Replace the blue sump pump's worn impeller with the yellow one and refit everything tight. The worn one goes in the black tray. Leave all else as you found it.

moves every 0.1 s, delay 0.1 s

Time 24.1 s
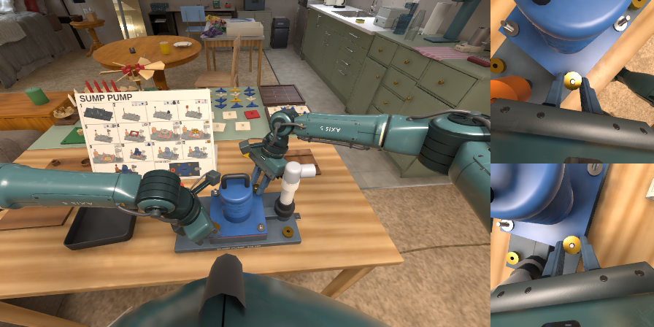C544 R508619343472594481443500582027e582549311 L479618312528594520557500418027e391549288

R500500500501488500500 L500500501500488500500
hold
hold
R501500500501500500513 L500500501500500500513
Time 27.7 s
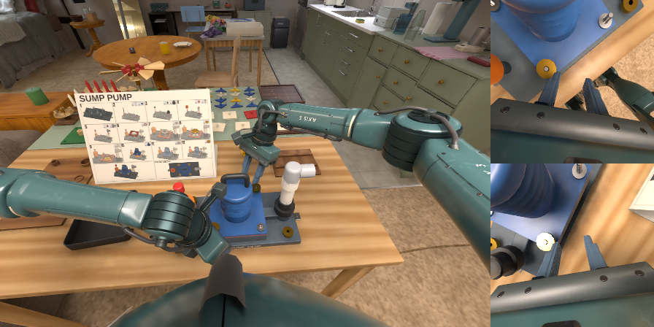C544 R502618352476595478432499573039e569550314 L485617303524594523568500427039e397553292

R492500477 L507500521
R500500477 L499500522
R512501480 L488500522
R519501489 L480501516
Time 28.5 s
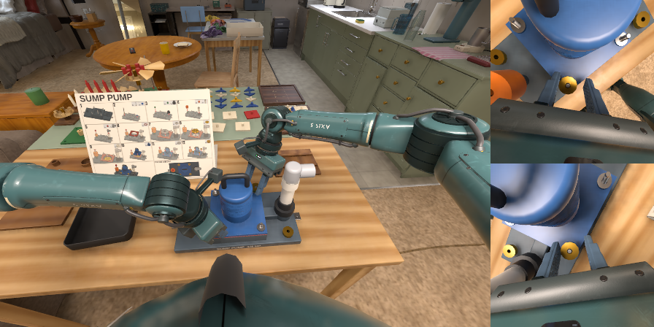C544 R506618344475594476432500573041e577549313 L480617312525594524568501427040e395551291

R507500519 L493501480
R498499519 L501501479
R488499516 L512501481
R481499510 L519500489
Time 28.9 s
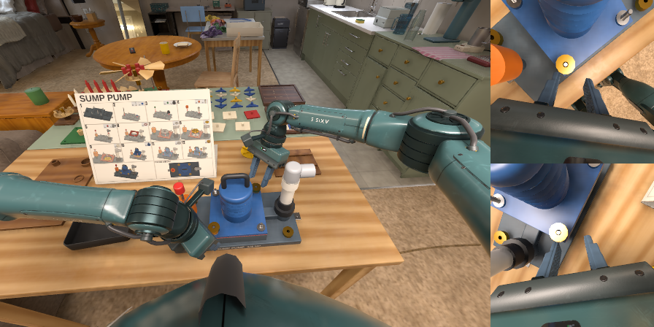C544 R509618351476594477432501573040e576549313 L478617304524594524569501427040e391551288

R479500499 L519499501
R479500490 L519499509
R481500483 L517499516
R486500479 L512499519
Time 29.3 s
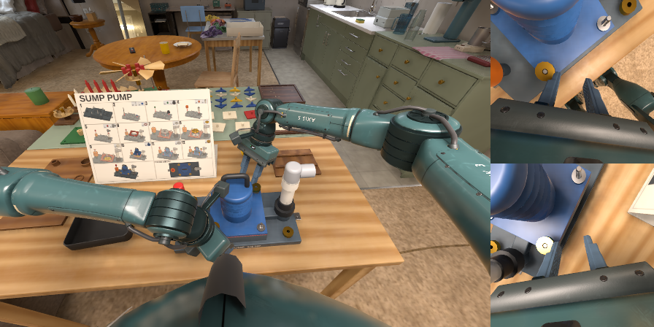C544 R501617352475595479432499573039e569550314 L486617303524594522568500427039e398553293

R496501478e508496499 L503499521
R505501477 L494499523
R517501484 L484500519
R521501493 L477500510
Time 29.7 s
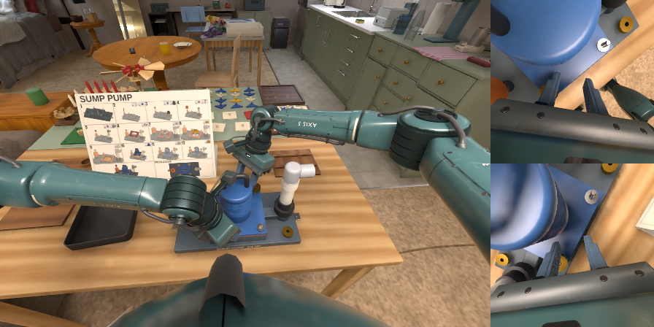C544 R498617343474594478432499573040e571549314 L488617312526594523568500426039e400553295

R522502503 L476502498
R521502511 L479502488
R512501506 L488501493
R507500498 L494501501
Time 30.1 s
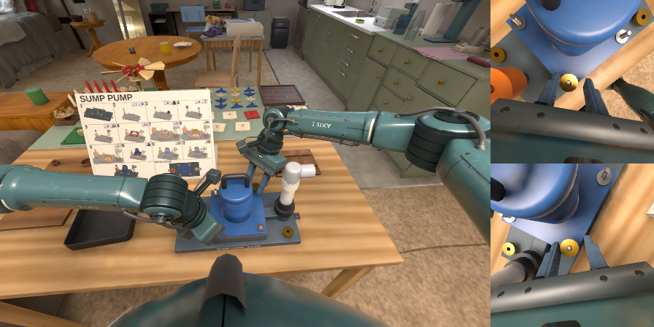C544 R507618344475594477432500573040e578548313 L480617311525594524568501427040e394551290

L497501504
hold
hold
hold
R500500500500500500480 L500500500500500500480
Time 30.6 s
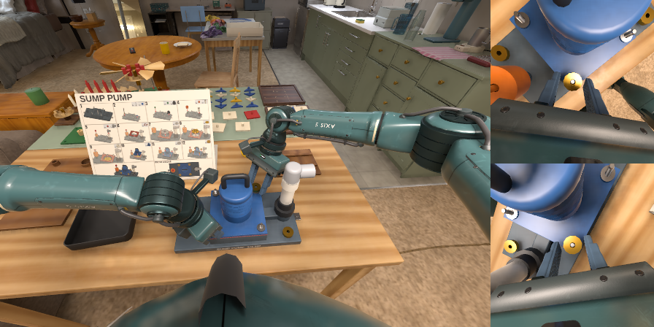C544 R508618343475594477432500573040e580548312 L479617312524594523568501427040e393551289

hold
hold
hold
hold
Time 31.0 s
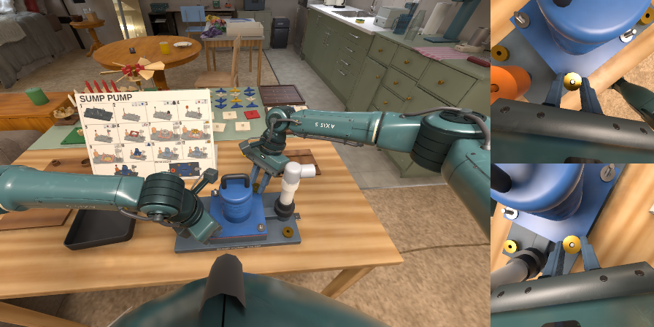C544 R508618343475594477432500573027e580548312 L479617312524594523568501427027e393551289

R500500499 L500500500500500500491
R500500499500496500500 L500499500500496500500
R500499499500489500490 L499498499500488499500
R500498499500483500500 L499498499500483499500
R500498499500481500500 L499498500500482500500
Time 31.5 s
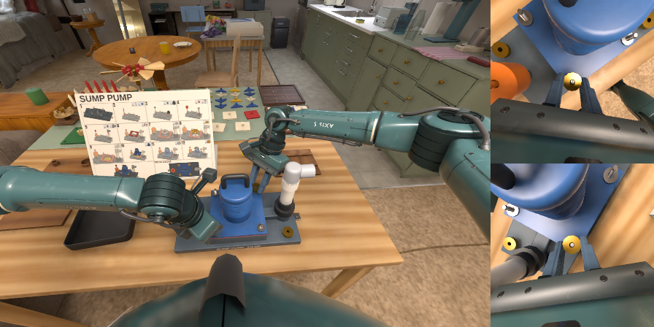C544 R508618343477594476427500568027e578548312 L479617312523594525574500433027e393551289

R500498499500485500500 L499498500500486501500
L500499500500493500500
hold
hold
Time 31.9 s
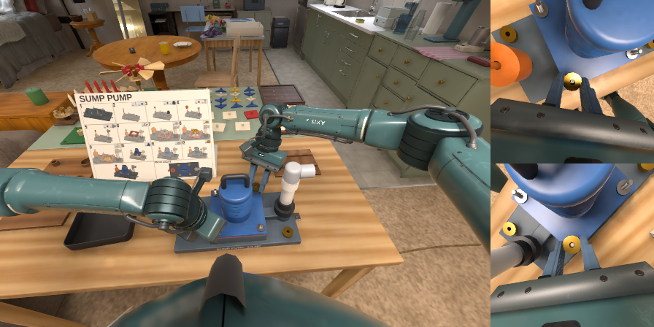C544 R508617343482594471414500552027e575548313 L479616312517594529586500448027e395553290

R500492499500499500500 L500492499500499500500
R501485500500497500500 L498485499500498500500
R506485502500497500500 L493486498500497500500
R513492506500497500500 L486492496500497500500
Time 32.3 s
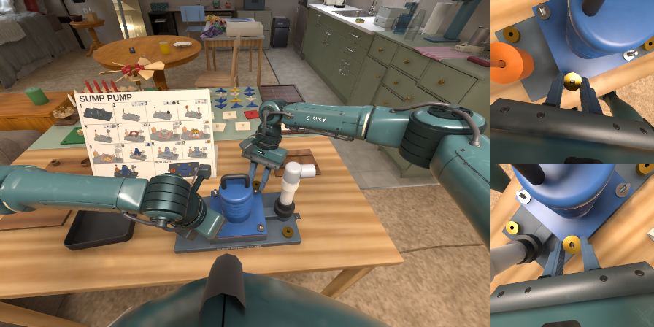C544 R508614343483594471413500550027e575547314 L479613312517594530587500450027e395552290

R523503510499496500500 L478502495500497500500
R530513511499496500500 L472512494500496500500e477500479
R532523505500497500500 L470522496500496500500e478503477
R529528499501497500500 L472528499500497500500
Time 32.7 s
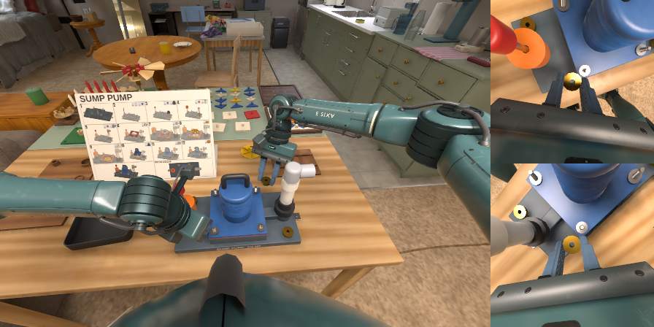C544 R517614347485594469411500545027e578547313 L470613310516594531589500454027e387551284

R521530495501497500500 L480531501500497500500
R511528494500498500500 L488529503500497501500
R504521496500498500500 L494521502500497501500
R501513499500498500500 L498512501500498500500
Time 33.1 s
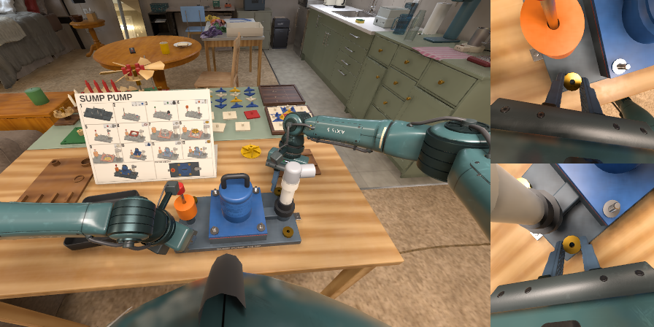C544 R526627345486594469409500542027e583552310 L461626310514594531591500459027e382555277

L500505500
hold
hold
hold
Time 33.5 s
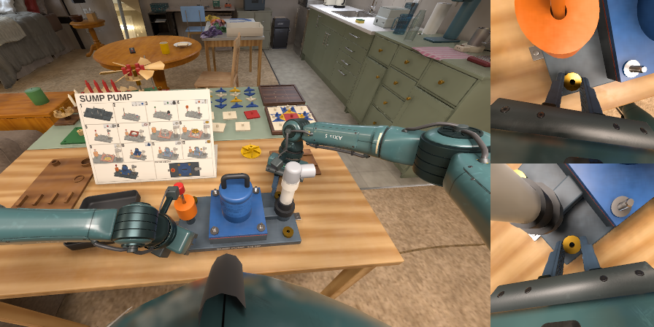C544 R527630345486594469408500540027e582554310 L460629310513594532592500460027e382557277

R500500500500499500513 L500500500500500500513
hold
R500500500500500500500
hold
R500497500501497501500 L500497500
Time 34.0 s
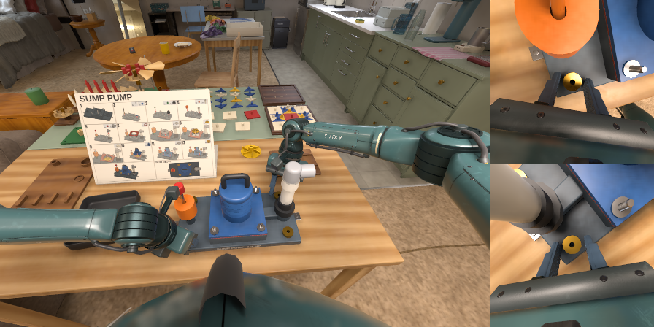C544 R527630345486594469408500539040e582554310 L460629310513594532592500460040e382557277

R500492500503492502500 L500491500
R499486500504489503500 L500487500
R498483501504487503500 L500488500
R497481502504486503500 L500491500
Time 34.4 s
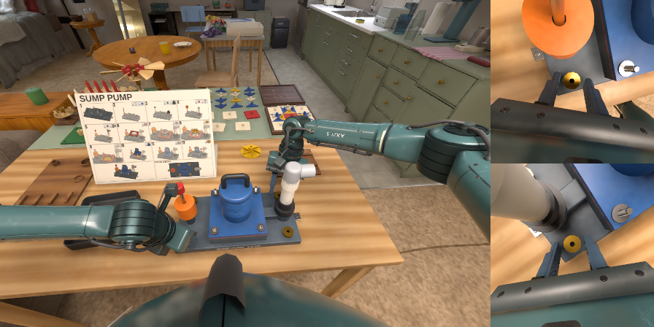C544 R526627345487595471405496530040e584552310 L460626310513594532592500460040e382555277

R495479502504485503500
R494477502505484503500 L500499500
R493477502505484503500
R493476501504484503500
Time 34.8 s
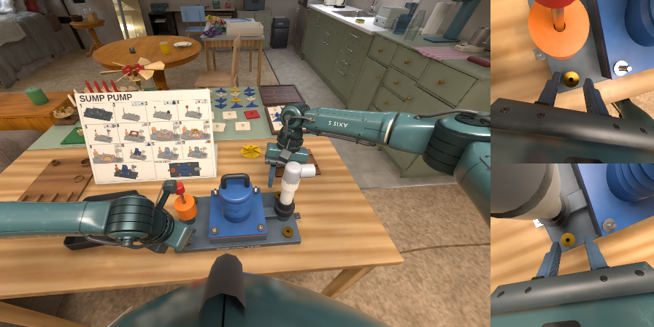C544 R524618346489596474401490507040e584548310 L460624310513594532592500460040e382554277

R492475500504483503500
R491474500505482503500
R491475499505482503500
R490476498504482503500
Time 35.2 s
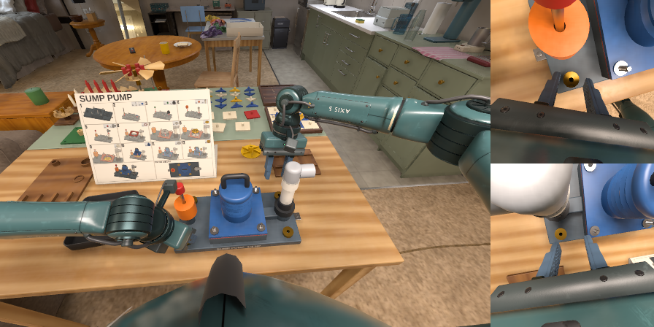C544 R520605346491597479404486477040e584542311 L460624310513594532592500460040e382554277

R490476496504482503500
R490476494505481502500e497485501
R490476493505481502500
R489478492504482502500
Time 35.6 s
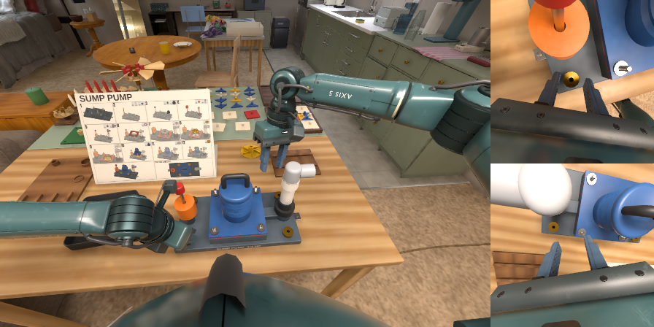C544 R517596344492598483413485454040e583537312 L460624310513594532592500460040e382554277

R489479492504482502500
R488480491504481501500
R487482489504481501500
R486485489504482501500
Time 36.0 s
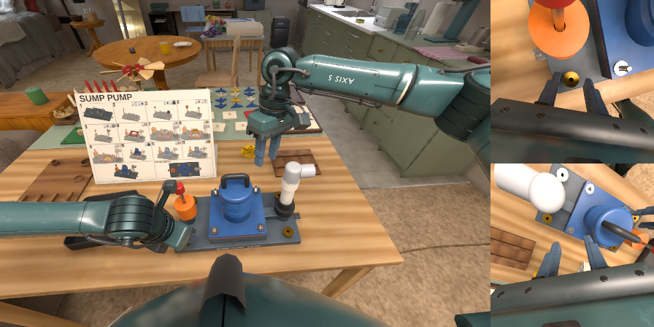C544 R512587341494599487430487430040e581533312 L460624310513594532592500460040e382554277

R486487489503482501500
R486491488503481500500
R485494487504481500500
R484496488504482500500
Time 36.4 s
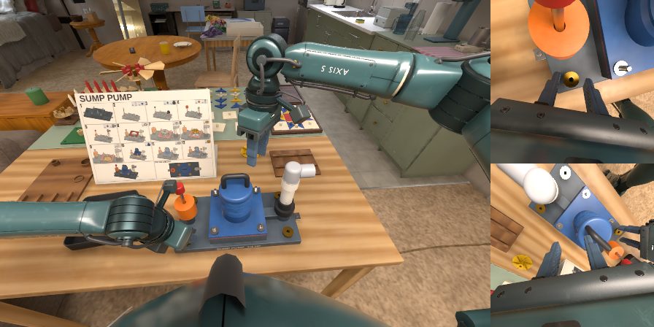C544 R506581336496600491453490413040e577530313 L460624310513594532592500460040e382554277

R483498488503482500500
R484500488503481500500
R486502489503481500500
R488502491503481500500
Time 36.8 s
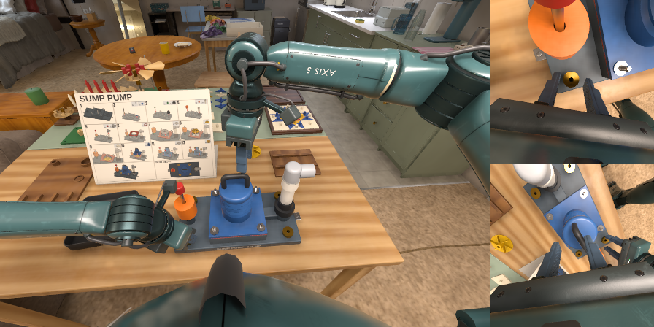C544 R498580331498600495479495402040e572529314 L460624310513594532592500460040e382554277

R490502493503481499500
R493501495503486499500
R497501498501493500500
hold
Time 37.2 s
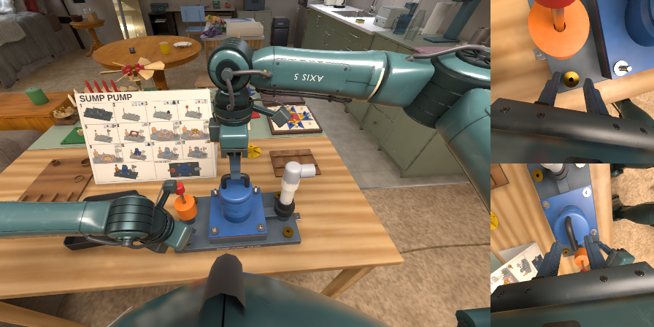C544 R494581327500600500505500400040e568529315 L460624310513594532592500460040e382554277

hold
R500500500500501500500
hold
hold
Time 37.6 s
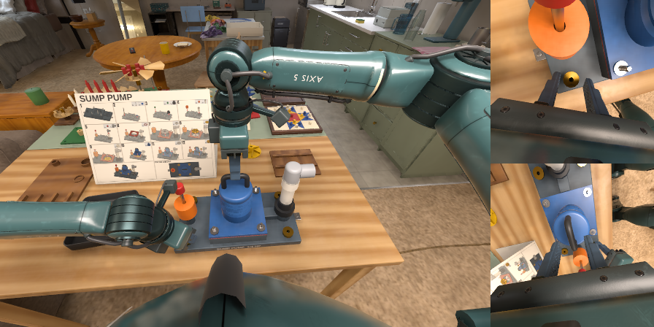C544 R494581327500600500507500400040e568529315 L460624310513594532592500460040e382554277

R501510500
R501520501500499500500
R501522501
R500517501
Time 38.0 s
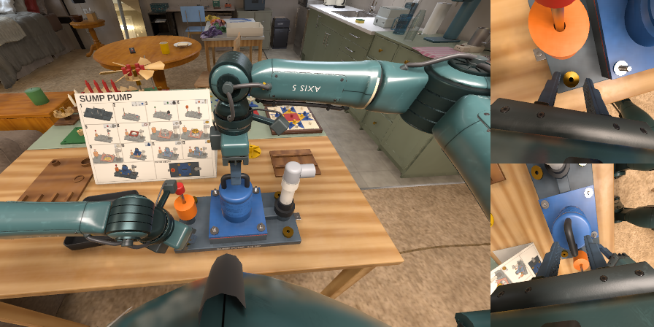C544 R494586328500600500507500400040e568531315 L460624310513594532592500460040e382554277

R500509500
R500503500
hold
hold
R500500500500500500460 L500500500500500500496
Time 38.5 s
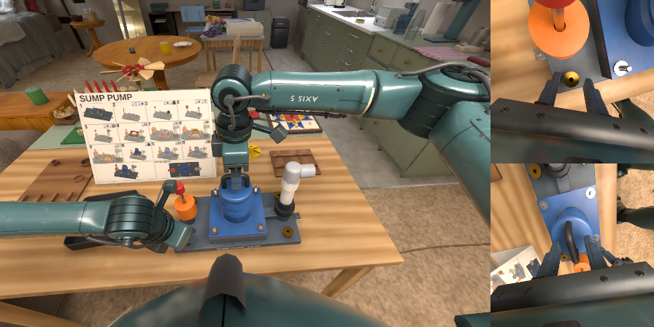C544 R494590328500600500507500400040e568533315 L460624310513594532592500460040e382554277

hold
hold
hold
hold
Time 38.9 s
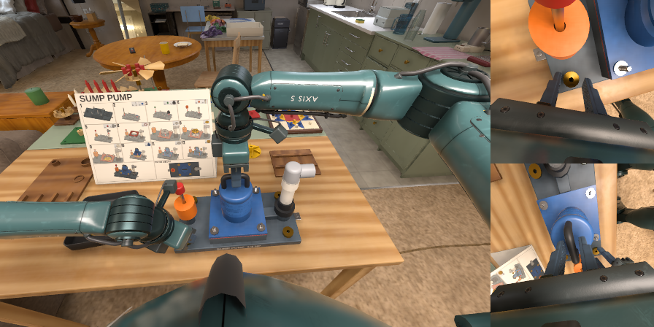C544 R494590328500600500507500400014e568534315 L460624310513594532592500460036e382554277

hold
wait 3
R500497500
R500494500
R500489500
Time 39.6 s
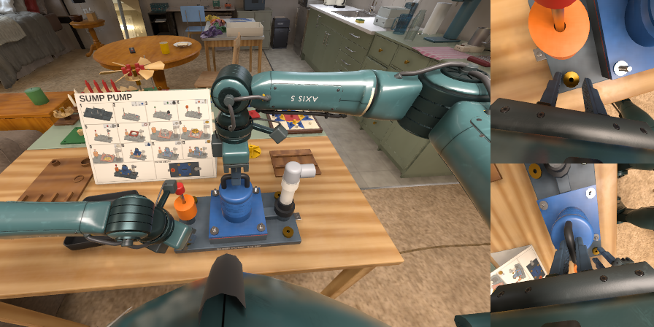C544 R494590328500600500507500400013e568533315 L460624310513594532592500460036e382554277

R500483499
R499477500e499485499
R499471500
R500473500
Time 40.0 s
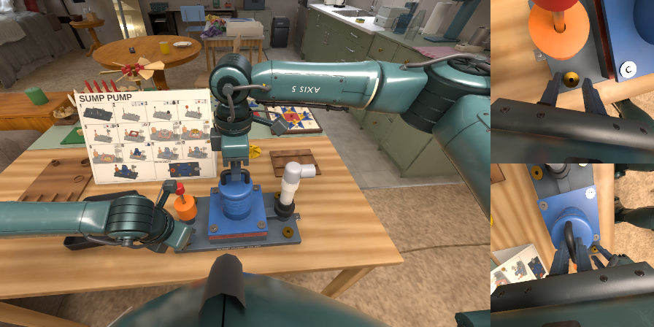C544 R494585327500600499507499400013e568531315 L460624310513594532592500460036e382554277

R500479500
R499484505
R497486512
R497487518
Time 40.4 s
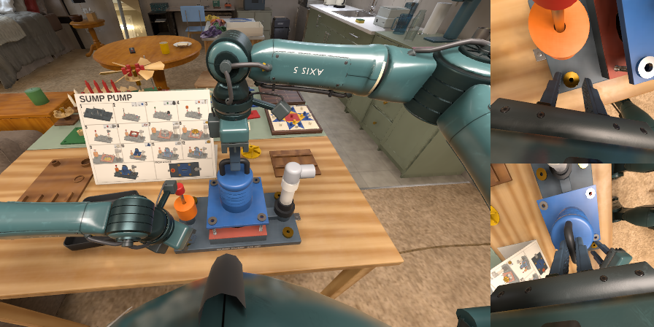C544 R494578329500600499507499400013e567527315 L460624310513594531592500460036e382554277

R497488524
R498489530
R501490535
R506491536
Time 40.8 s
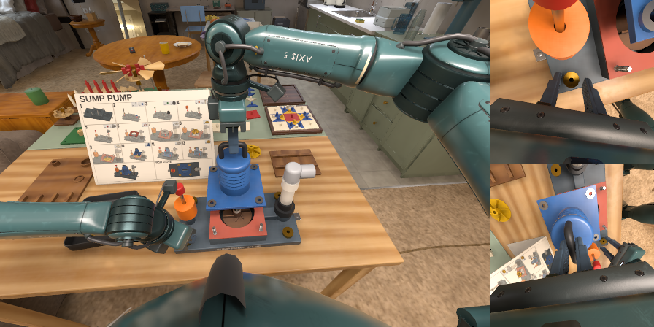C544 R493575341500600499507499400013e564526315 L460624310513594531592500460036e382554277

R512492536
R518494533
R524496531
R530498528
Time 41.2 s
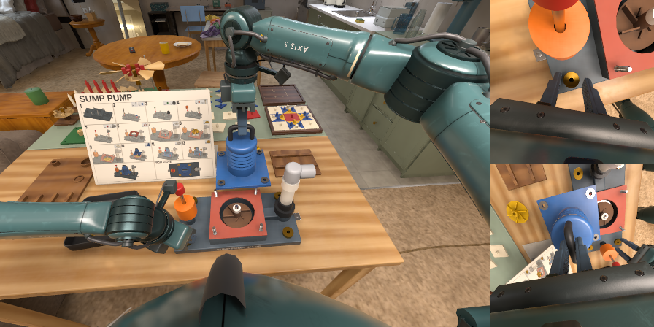C544 R501575358500600499508499400013e562527315 L460624310513594531592500460036e382554277

R534498524 L501498499500499500500
R539497520 L506490497497496500500
R543496517 L514481496494493500500
R547496512 L523476499492490500500
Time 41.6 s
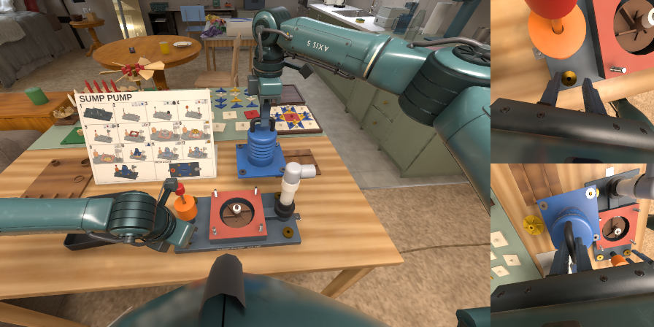C544 R515576367500600499508499400013e567528315 L462621309512595529593499464036e383554278

R548496506 L530476505490488501500
R545496502 L536482514489487502500
R540496500 L541489520489486502500
R534496500 L541494526489485502500
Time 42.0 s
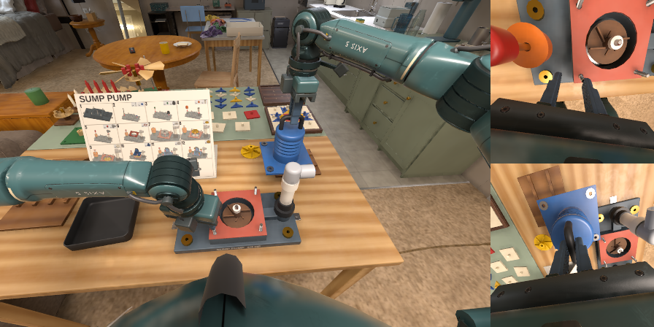C544 R535577370500600499507499400013e579529312 L476613314506599516598497482036e395551291

R528495500 L537498528490485502500
R521495499 L530501526491487502500
R515495499 L522502521493490502500
R508494499 L511502512497495501500
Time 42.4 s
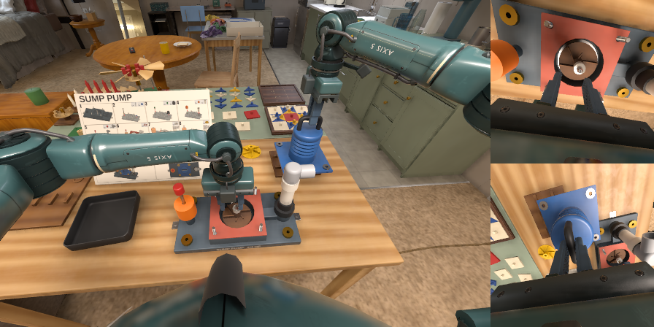C544 R547577370500600499508499400013e588530308 L492613326500600500600500505036e420552303

hold
L499500500501500500500
R498494498501500501500 L499499499
hold
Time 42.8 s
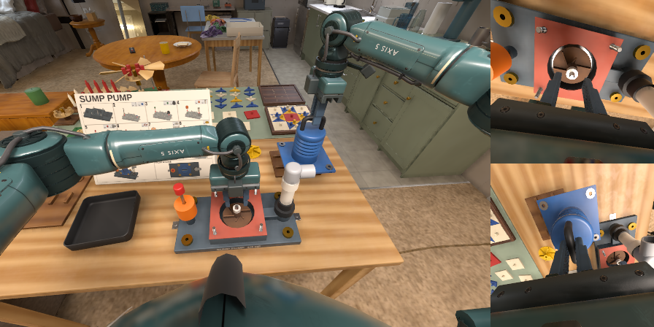C544 R548577370500600499507499400013e589530308 L493613327500600500600500506036e422552303

R500494499
hold
hold
hold
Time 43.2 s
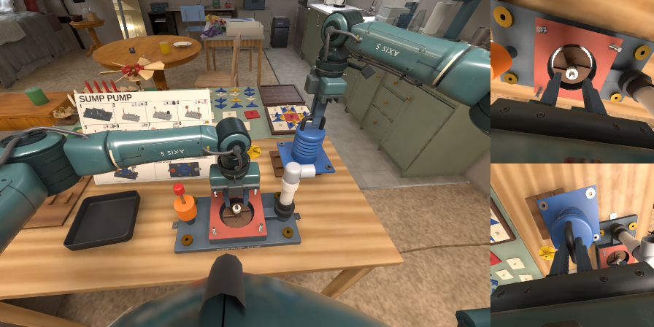C544 R548577370500600500507500400013e589530308 L493613327500600500600500506036e421552303

R499493498 L499499499
hold
hold
hold
L500508498
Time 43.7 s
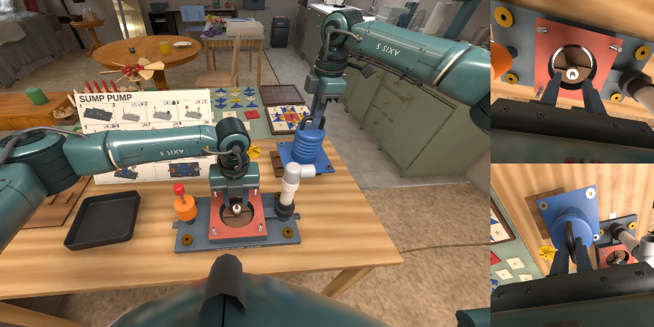C544 R548577370500600500507500400013e590530308 L492613327500600500600500506036e421552303

L500517498
R499494499 L500518499
L500513500
L500507499
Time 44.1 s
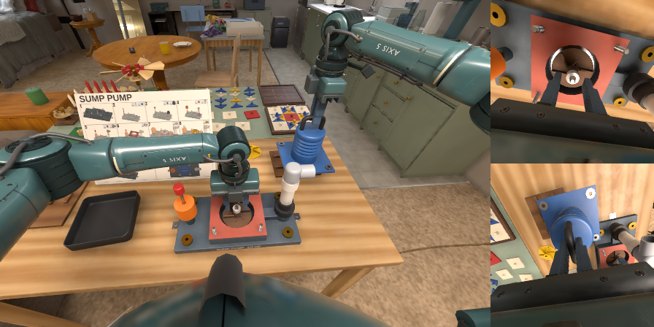C544 R548577370500600500507500400013e590530308 L492618327500600500600500506036e422555303

hold
hold
hold
L499499499500500500477
hold
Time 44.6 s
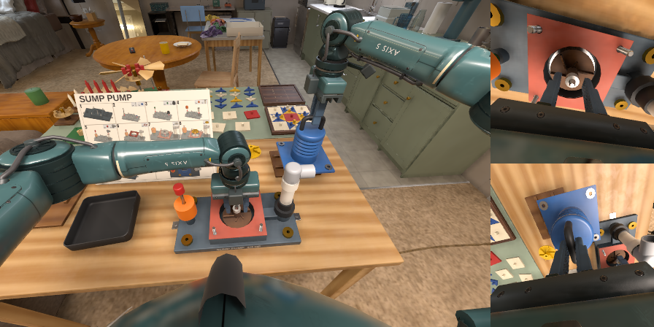C544 R548577370500600500507500400013e589530308 L493620327500600500600500506036e422556303

hold
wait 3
L500500499500500500490
hold
L500497499
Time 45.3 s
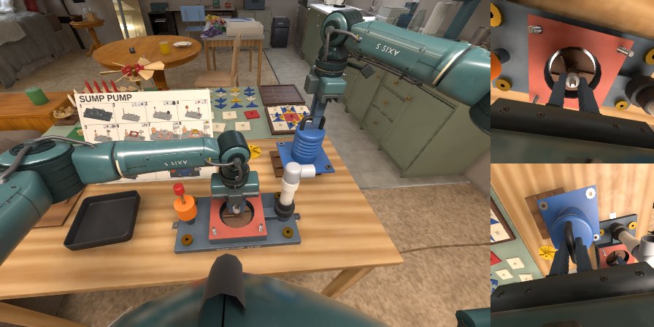C544 R548577370500600500507500400013e589530308 L492620327500600500600500506021e422556303

L500493499
L500487499
L500482499
L499482495
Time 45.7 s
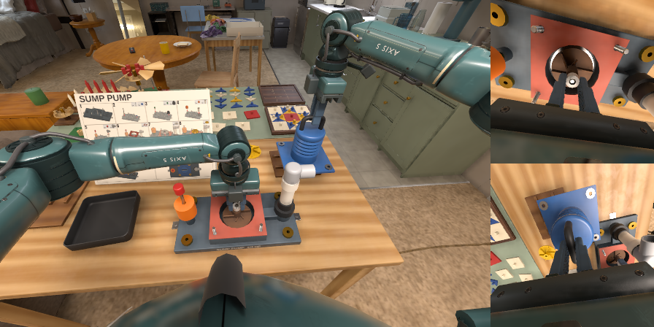C544 R548577370500600500507500400013e589530308 L493616327500600500600500506021e422554303

L498487489
L497497478
L497509466500499500500
L497517465
